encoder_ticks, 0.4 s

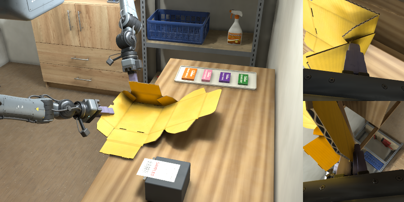R joints 15 43 -91 103 23 -6 -29, 290 -11 37, 51 74 -44, -66 1 -75, 7. L joints 39 59 -89 118 -21 -30 119, 348 136 76, 31 -45 -84, 0 88 -47, 0. Torso joints 558. Base. Camera 806 -1051 784, -26 81 -52, 95 30 -2
2218,2541,1011,3222,2314,1979,1722,7,2495,2718,1039,3395,1806,1710,3405,0,558,0,0,2048

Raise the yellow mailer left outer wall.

2222,2542,1010,3222,2304,1975,1726,0,2476,2806,1018,3434,1883,1752,3353,0,560,0,0,2048
